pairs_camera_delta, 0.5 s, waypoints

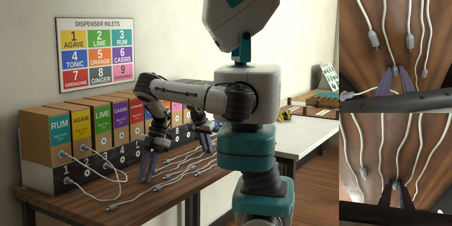R 182 175 2002, 26 82 52, -80 -12 59, 19. L -97 254 1632, -25 96 -14, 79 12 -60, 25. Base. Camera 1451, -1 -98 -21

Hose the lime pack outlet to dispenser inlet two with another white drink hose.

R: position x=-1 y=-9 z=-3 rotation rx=+0.0 ry=-1.5 rz=-0.2 grip=-19 | L: position x=+0 y=-10 z=-1 rotation rx=+0.0 ry=+1.0 rz=+0.2 grip=-25 | base forward=+0 left=+0 turn_left=+0.0
